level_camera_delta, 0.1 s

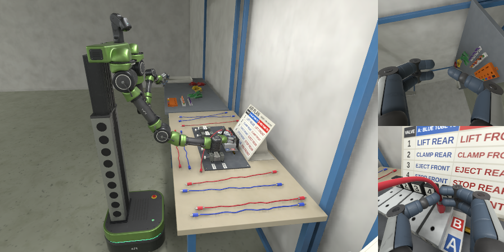R 318 703 1386, 84 19 52, 53 -2 -85, 0, tips 0 -11 129, 12 5 131, -12 8 130. L -206 431 2117, 71 10 70, -25 96 12, 23, tips 0 21 130, 12 -19 130, -12 -19 130. Base. Camera 804, 0 40 91, 100 0 0

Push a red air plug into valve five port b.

R498498499500500500501t500503497i500499497m500499498 L500500500500500500499t500500500i500500500m500500500 B500500500
